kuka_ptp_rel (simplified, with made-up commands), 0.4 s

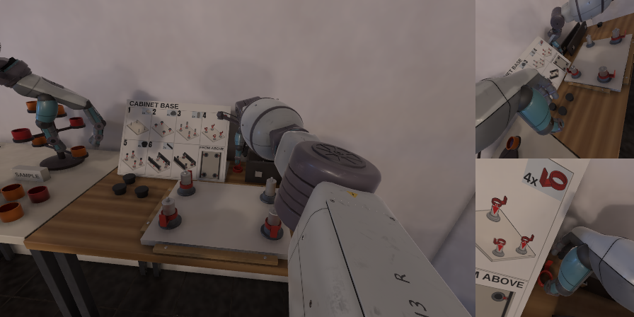R joints 122 -5 -81 33 66 -58 36, 1049 164 64, -2 11 -99, 99 14 -1, 69, tips 21 14 153, 34 102 154, 9 103 154. L joints 112 91 -57 118 95 -70 7, 609 456 219, 0 1 -100, -93 38 0, 52, tips 21 -22 153, 34 -94 155, 9 -94 155. Torso joints 290. Camera 282 -114 436, 85 32 -43, 38 -93 5

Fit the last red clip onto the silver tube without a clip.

R: PTP_REL {A1 -0.64, A2 -0.19, A3 -2.02, A4 1.58, A5 -4.13, A6 -1.18, A7 9.93}
R: GRIP(68.8)
L: GRIP(51.9)
